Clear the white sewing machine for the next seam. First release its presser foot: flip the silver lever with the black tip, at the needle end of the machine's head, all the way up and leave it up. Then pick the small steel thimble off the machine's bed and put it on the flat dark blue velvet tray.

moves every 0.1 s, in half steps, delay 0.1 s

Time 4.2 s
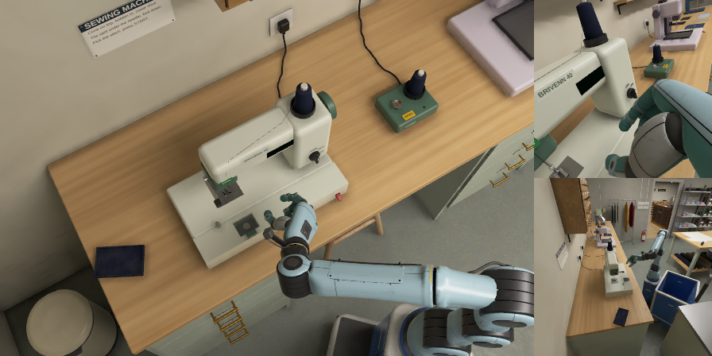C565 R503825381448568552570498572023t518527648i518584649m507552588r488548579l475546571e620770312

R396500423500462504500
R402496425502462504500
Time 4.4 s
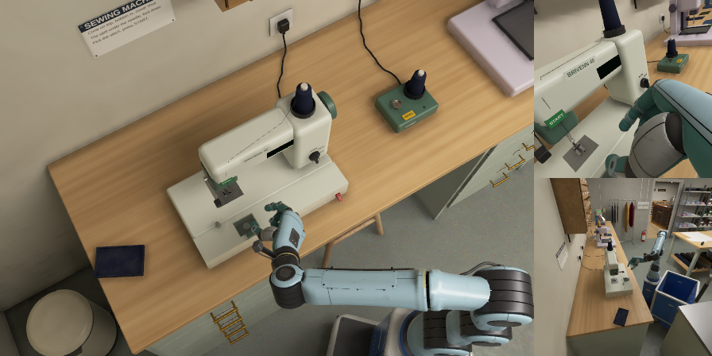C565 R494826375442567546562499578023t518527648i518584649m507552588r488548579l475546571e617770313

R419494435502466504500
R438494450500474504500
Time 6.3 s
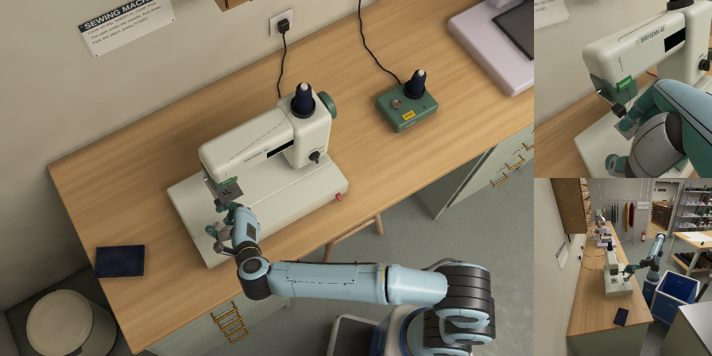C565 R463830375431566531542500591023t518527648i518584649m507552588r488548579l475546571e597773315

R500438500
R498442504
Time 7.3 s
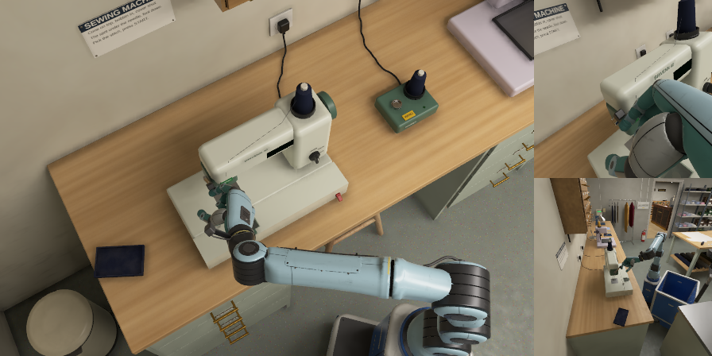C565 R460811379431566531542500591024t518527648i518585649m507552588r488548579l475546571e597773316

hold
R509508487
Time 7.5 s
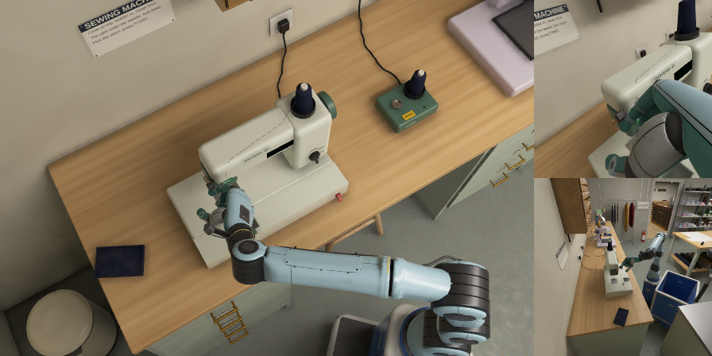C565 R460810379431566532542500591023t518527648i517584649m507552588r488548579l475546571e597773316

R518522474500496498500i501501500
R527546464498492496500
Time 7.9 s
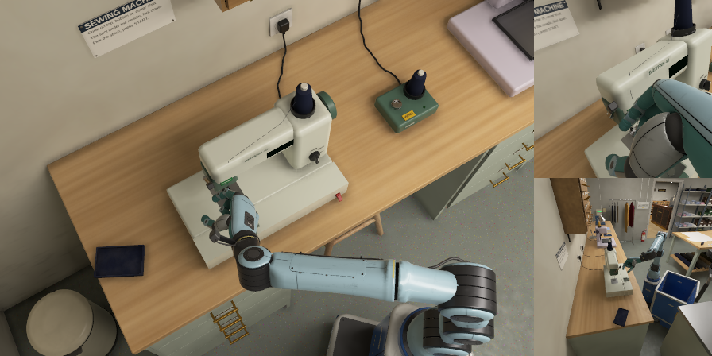C565 R463813376431566530540500591023t518527648i518585649m507552588r488548579l475546571e600772315

R526612500495482488500
R525618512495480486500
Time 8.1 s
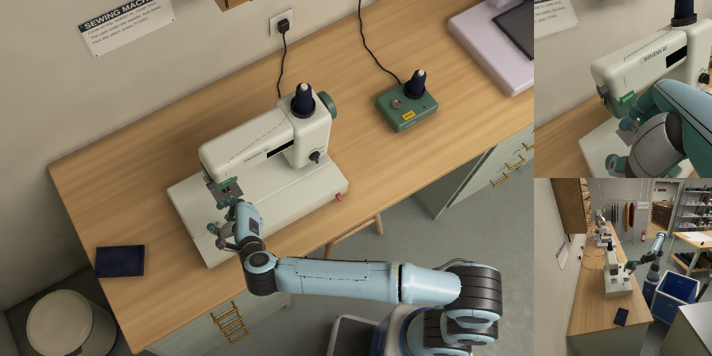C565 R465821373432568528537499593024t518527648i518585649m507552588r488548579l475546571e602772315

R523614512495482488500
R519590510497488490500
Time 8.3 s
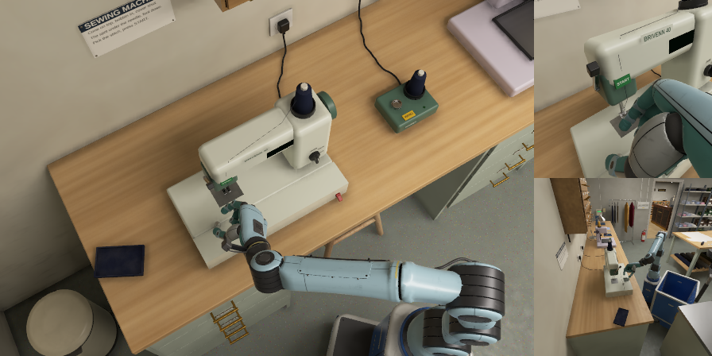C565 R467831374433571522531499595024t518527648i518585649m507552588r488548579l475546571e604772315

R514566505497492494500
R508536505
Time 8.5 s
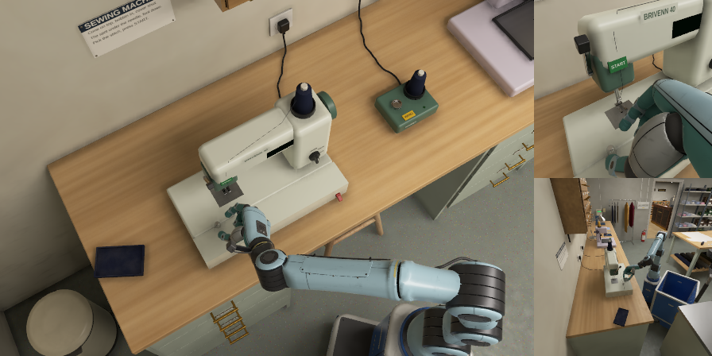C565 R469841375435573519527500596024t518527648i518585649m507552588r488548579l475546571e604772315

R504516502498498498500
hold
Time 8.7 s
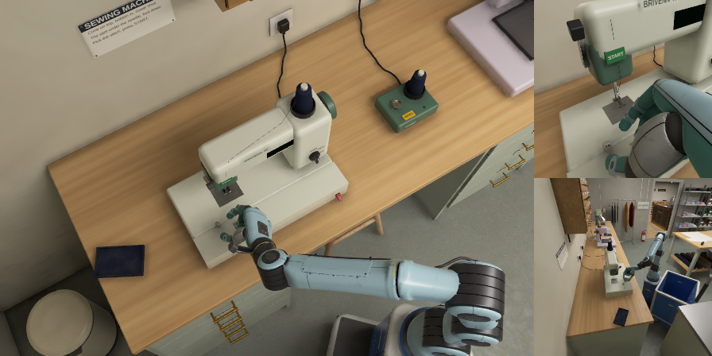C565 R470845375435574517525500597024t518527648i518585649m507552588r488548579l475546571e604772316

hold
hold
R489510507
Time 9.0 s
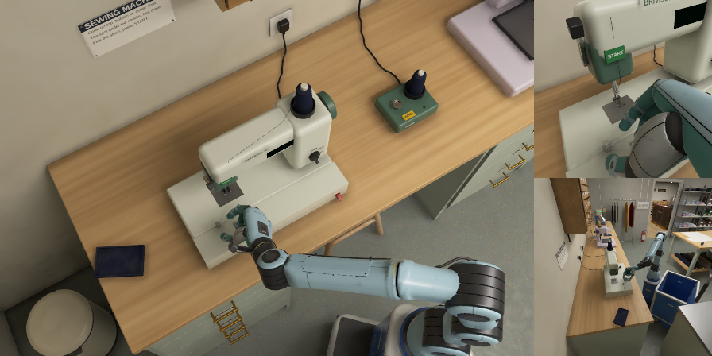C565 R470845375435575517525500597024t518527648i518585649m507552588r488548579l475546571e604772316

R480520516
R472530522
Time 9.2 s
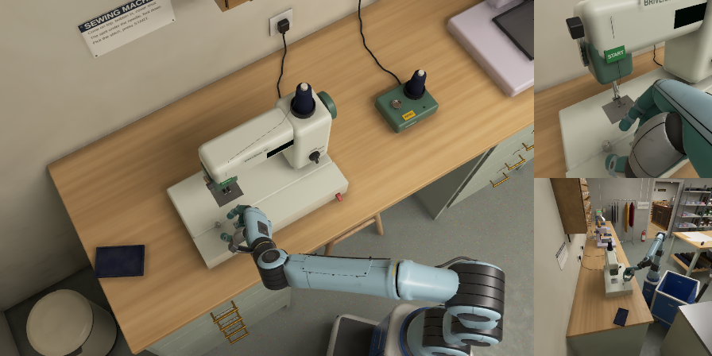C565 R470845375435575517525500597024t518527648i518585649m507552588r488548579l475546571e604772316

R472532522
R475528516
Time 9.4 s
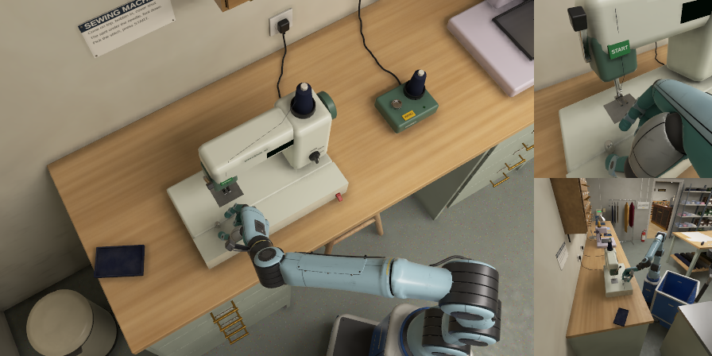C565 R467848377436575517525500597024t518527648i518585649m507552588r488548579l475546571e600773317

R479528512
R483526507
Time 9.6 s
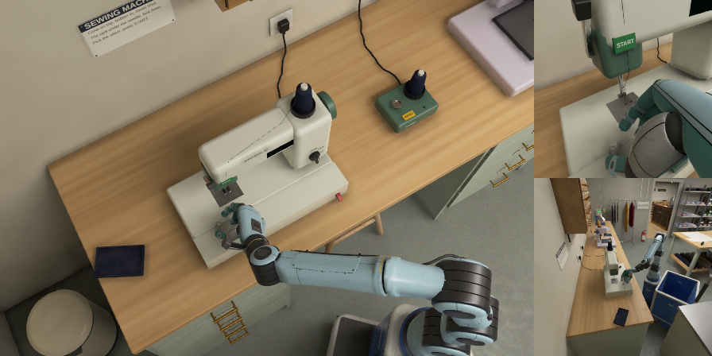C565 R465850379436575516525500597024t518527648i518585649m507552588r488548579l475546571e597774317

R486524505
hold
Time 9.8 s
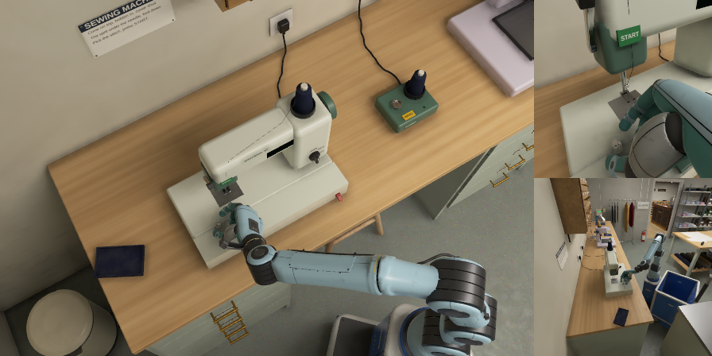C565 R463853380436575517525500597024t518527648i518585649m507552588r488548579l475546571e595774318

hold
hold
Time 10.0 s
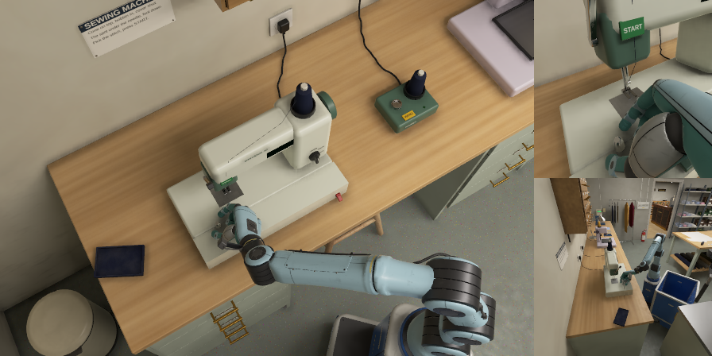C565 R462855380436575517525500597024t518527648i518585649m507552588r488548579l475546571e593775318

R500500500
hold
Rt500501500i499499500
Rt500504500i499496500
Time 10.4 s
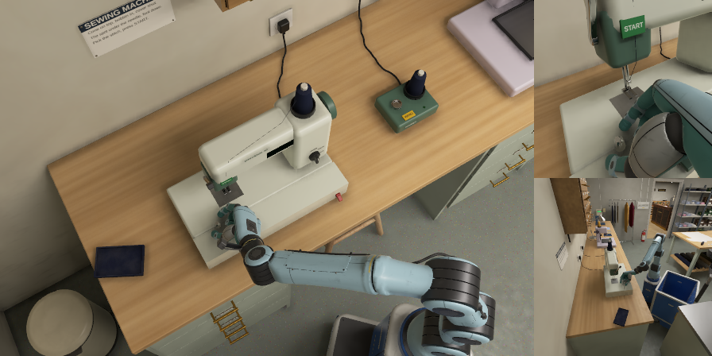C565 R462855380436575517525500597024t518527648i518585649m507552588r488548579l475546571e593775318

hold
Rt500503500i500495500
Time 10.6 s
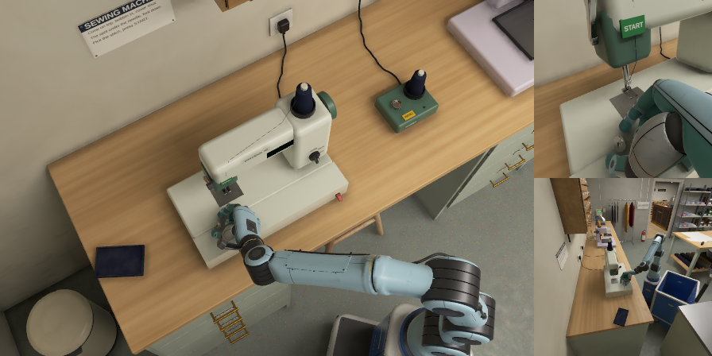C565 R462855380436575517525500597022t518528648i518584649m507552588r488548579l475546571e593775318

Rt500503500i500495500
Rt500503500i500495500
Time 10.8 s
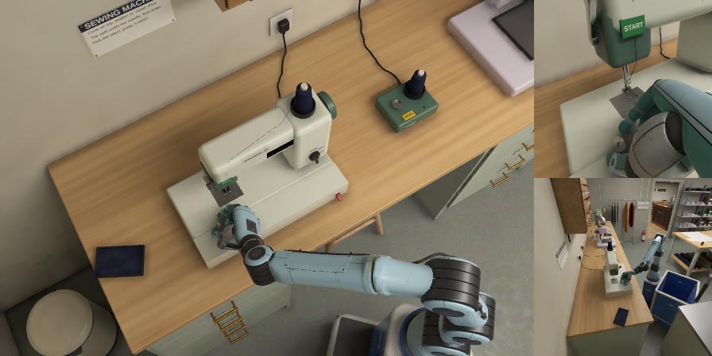C565 R462855380436575517525500597018t518531648i518581649m507552588r488548579l475546571e593775318

Ri500495500
Rt500503500i501495500
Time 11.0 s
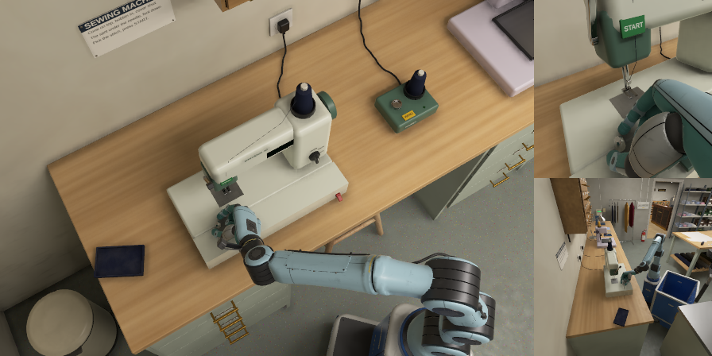C565 R462855380436575517525500597014t518533648i518577649m507552588r488548579l475546571e593775318

Rt500503500i501495500
Rt500503500i501495500
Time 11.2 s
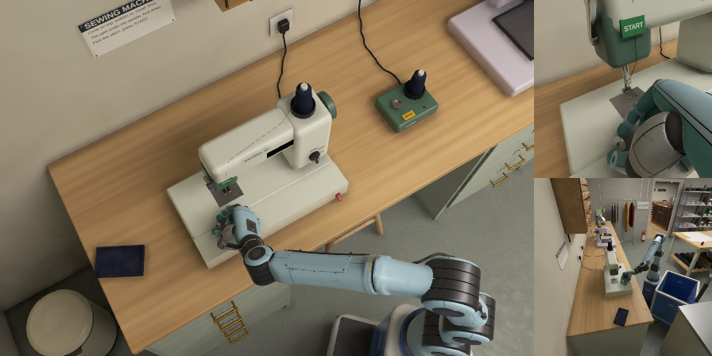C565 R462855380436575517525500597011t518534648i519574649m507552588r488548579l475546571e593775318

Rt500503500i500495500
Rt500503500i500495500
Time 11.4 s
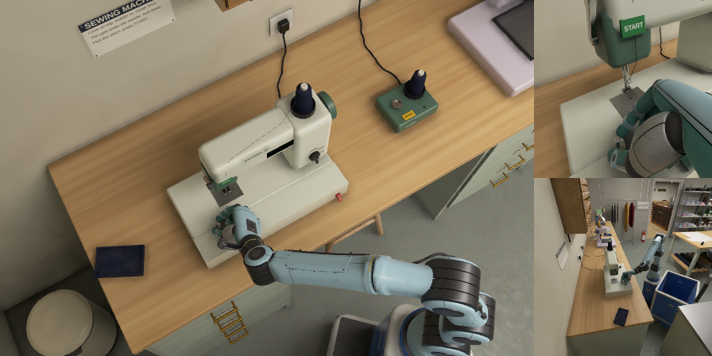C565 R462855380436575517525500597008t518536648i519571649m507552588r488548579l475546571e593775318

Rt499503500i500495500
Rt499500500i500498499
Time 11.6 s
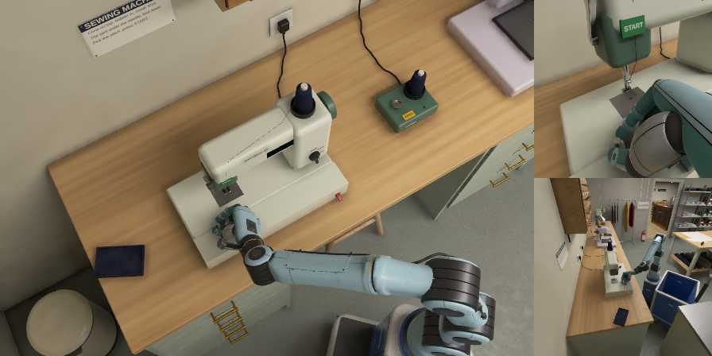C565 R462855380436575517525500597006t518537648i519569650m507552588r488548579l475546571e593775318

Rt500504499i501495498m500500499r500500499l500501499
Rt501509498i502491497m500500496r500500496l500500497
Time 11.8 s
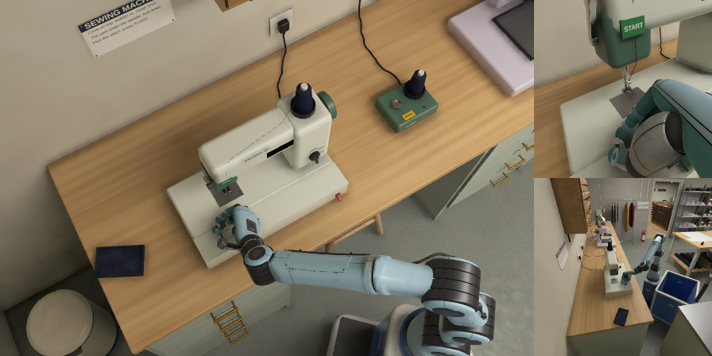C565 R462855380436575517525500597006t518537648i519568649m507552588r488548579l475546571e593775318

Rt501511497i501490497l501500497
Ri501491497m500500496r500500496l501501497
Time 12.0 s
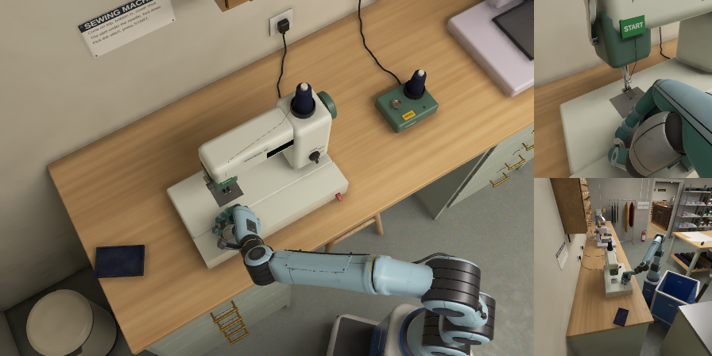C565 R462855380436575517525500597004t518538648i519567649m507552586r488548576l475546569e593775318

Rt501511497i501490497m500500496r500500497l501501497
Rm500500496r500500497l501501497
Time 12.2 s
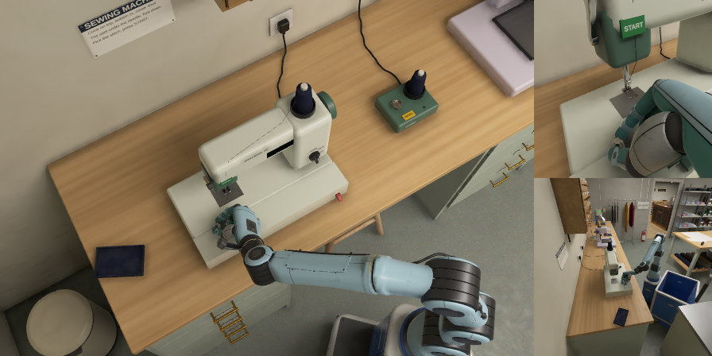C565 R462855380436575517525500597004t518538648i519567649m508552584r488548574l475547567e593775318

Rm500500496r500500497l500500497
Rm500500496r500501497l500500497
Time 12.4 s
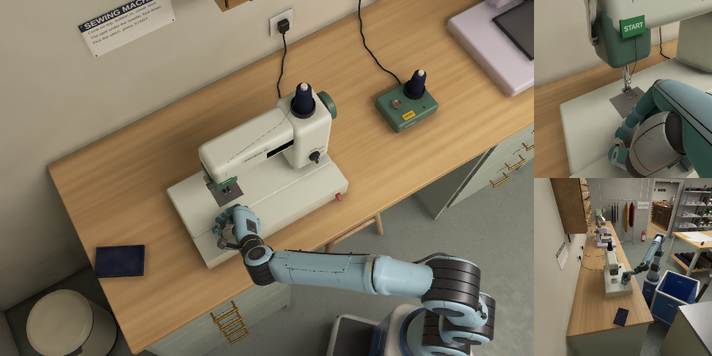C565 R462855380436575517525500597004t518538648i519567649m508552581r489548572l475548565e593775318

R498496500r500501497
R484484495500498500500m500500497r500501497l500501498
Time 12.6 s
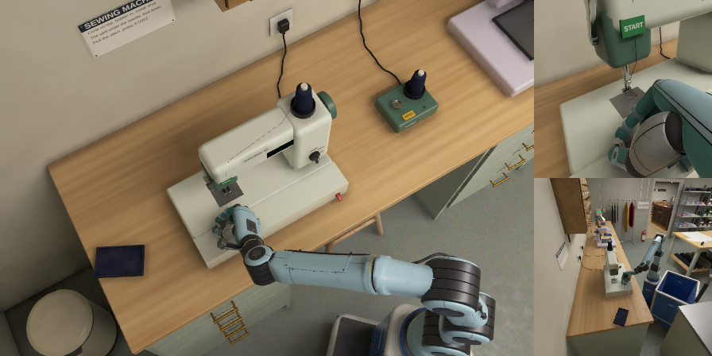C565 R462855380436575517525500597004t518538648i519567649m508552579r489548570l475547563e593775318

R469470491500494500500
R443462483500490500500m500501497r499501498l500501498
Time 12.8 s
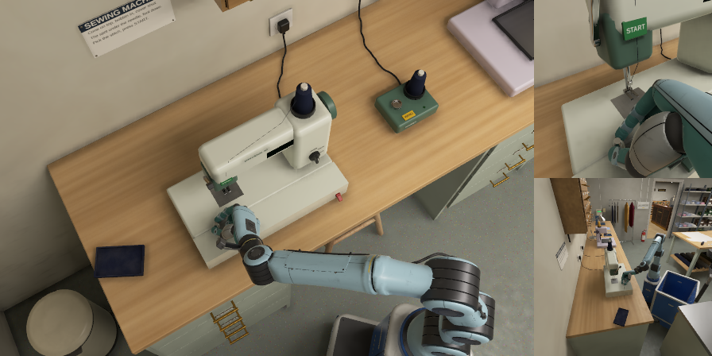C565 R461854380435575516525500597004t518538648i519567649m508552577r489549569l475548562e593775318

R426464479500486500500
R402476473500482500500
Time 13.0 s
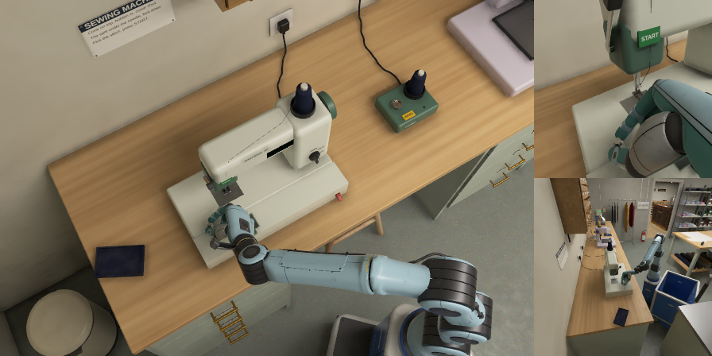C565 R456850378435575514522500598004t518538648i519567649m508553575r488549568l474549561e591775319

R388488470500478502500r500502499l500501500
R376502467500474502500
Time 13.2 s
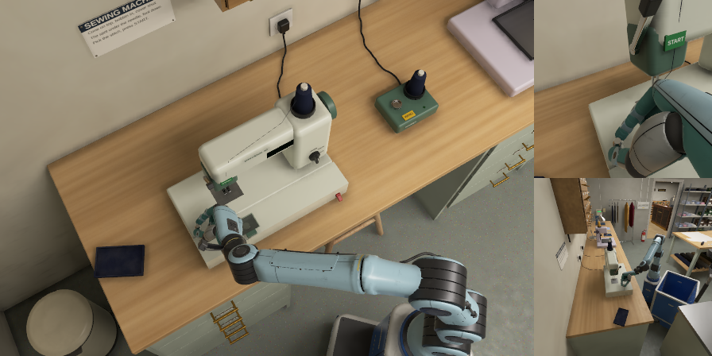C565 R450848377435575512518500598005t518538648i519567649m508553575r488549567l474549561e587776319

R375508465500474502500
R377514465500474502500
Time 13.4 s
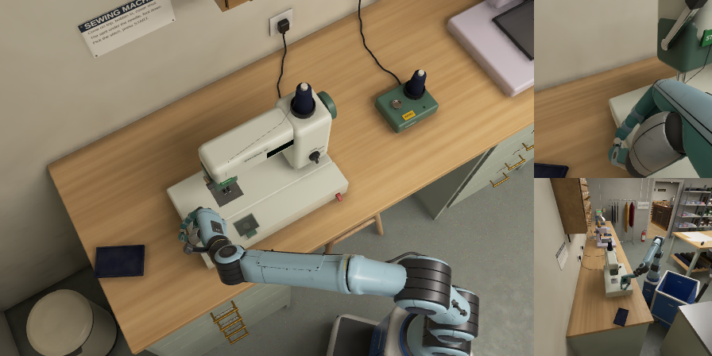C565 R439848373434575507511500599005t518538648i519567649m508553575r488551567l474550561e580778320

R380522467500476502500
R386528470500480502500
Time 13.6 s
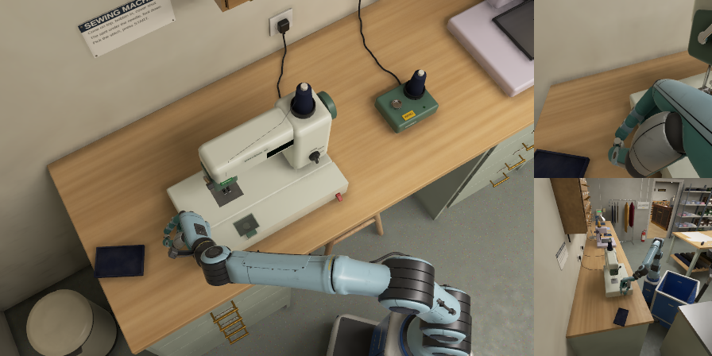C565 R426850369434575501501500600005t518538648i519567649m508553575r488551567l474550561e572781321

R392532470502482502500
R398538471502484502500
